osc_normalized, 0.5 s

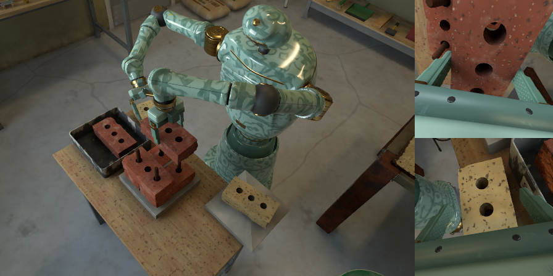R 443 -297 803, 13 70 -70, 98 -17 0, 109. L 562 -34 998, 0 11 -99, -100 -1 0, 92. Base. Camera 959 447 1762, -49 -39 -78, -70 71 9

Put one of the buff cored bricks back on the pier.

[0.001, 0.014, -0.210, 0.002, 0.005, -0.011, -0.25, -0.026, -0.006, -0.311, 0.000, 0.000, 0.000, -0.49, 0.000, 0.000, 0.000]
